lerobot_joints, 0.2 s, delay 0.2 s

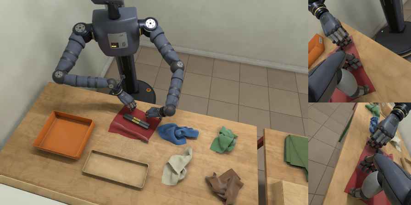R joints 73 29 -100 111 45 -49 43, 443 27 30, 0 -1 -100, 58 81 -1, 58, tips 15 11 125, 21 83 125, 4 83 125, -13 84 122, -27 86 109. L joints 65 30 -68 54 104 -93 -104, 562 199 29, 0 0 -100, 57 82 0, 58, tips 15 -11 124, 21 -83 125, 4 -83 125, -13 -84 122, -28 -85 109. Torso joints 682. Base. Camera 1194 135 1219, -53 5 -85, 11 99 -1
{"right_j1.pos": 73.3, "right_j2.pos": 28.6, "right_j3.pos": -100.4, "right_j4.pos": 111.4, "right_j5.pos": 44.7, "right_j6.pos": -49.2, "right_j7.pos": 42.8, "right_grip.pos": 60, "right_thumb_x.pos": 14.9, "right_thumb_y.pos": 10.5, "right_thumb_z.pos": 124.5, "right_index_x.pos": 21.0, "right_index_y.pos": 82.8, "right_index_z.pos": 125.3, "right_middle_x.pos": 4.1, "right_middle_y.pos": 83.3, "right_middle_z.pos": 125.1, "right_ring_x.pos": -12.7, "right_ring_y.pos": 83.8, "right_ring_z.pos": 121.8, "right_little_x.pos": -27.4, "right_little_y.pos": 85.6, "right_little_z.pos": 109.1, "left_j1.pos": 64.9, "left_j2.pos": 29.6, "left_j3.pos": -68.4, "left_j4.pos": 54.0, "left_j5.pos": 103.7, "left_j6.pos": -93.4, "left_j7.pos": -104.5, "left_grip.pos": 60, "left_thumb_x.pos": 15.0, "left_thumb_y.pos": -10.6, "left_thumb_z.pos": 124.1, "left_index_x.pos": 21.1, "left_index_y.pos": -83.1, "left_index_z.pos": 125.4, "left_middle_x.pos": 4.0, "left_middle_y.pos": -83.0, "left_middle_z.pos": 125.2, "left_ring_x.pos": -12.7, "left_ring_y.pos": -84.0, "left_ring_z.pos": 121.7, "left_little_x.pos": -27.6, "left_little_y.pos": -85.4, "left_little_z.pos": 109.1, "t1.pos": 682.2, "forward.pos": 0.0, "left.pos": 0.0, "turn_left.pos": 0.0}

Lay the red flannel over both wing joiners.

{"right_j1.pos": 71.9, "right_j2.pos": 28.3, "right_j3.pos": -100.8, "right_j4.pos": 109.9, "right_j5.pos": 43.5, "right_j6.pos": -48.0, "right_j7.pos": 42.5, "right_grip.pos": 60, "right_thumb_x.pos": 15.1, "right_thumb_y.pos": 10.6, "right_thumb_z.pos": 124.5, "right_index_x.pos": 21.0, "right_index_y.pos": 83.0, "right_index_z.pos": 125.3, "right_middle_x.pos": 4.1, "right_middle_y.pos": 83.5, "right_middle_z.pos": 125.1, "right_ring_x.pos": -12.6, "right_ring_y.pos": 84.3, "right_ring_z.pos": 121.8, "right_little_x.pos": -27.4, "right_little_y.pos": 85.0, "right_little_z.pos": 109.1, "left_j1.pos": 64.6, "left_j2.pos": 28.1, "left_j3.pos": -68.7, "left_j4.pos": 51.1, "left_j5.pos": 102.7, "left_j6.pos": -92.9, "left_j7.pos": -106.1, "left_grip.pos": 60, "left_thumb_x.pos": 15.1, "left_thumb_y.pos": -10.5, "left_thumb_z.pos": 124.1, "left_index_x.pos": 21.0, "left_index_y.pos": -82.9, "left_index_z.pos": 125.3, "left_middle_x.pos": 4.0, "left_middle_y.pos": -83.1, "left_middle_z.pos": 125.2, "left_ring_x.pos": -12.7, "left_ring_y.pos": -84.2, "left_ring_z.pos": 121.7, "left_little_x.pos": -27.6, "left_little_y.pos": -85.6, "left_little_z.pos": 109.0, "t1.pos": 682.3, "forward.pos": 0.0, "left.pos": 0.0, "turn_left.pos": 0.0}
